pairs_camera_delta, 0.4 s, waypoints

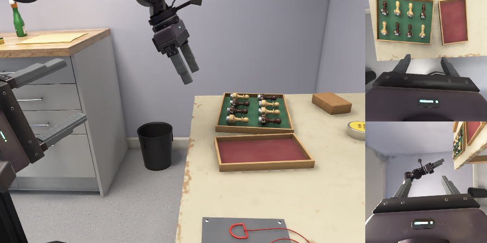R -171 -41 432, 60 -50 63, 14 84 53, 80. L 19 -120 715, 44 83 33, -21 45 -87, 80. Camera 350, -5 -90 -43

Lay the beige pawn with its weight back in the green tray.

done
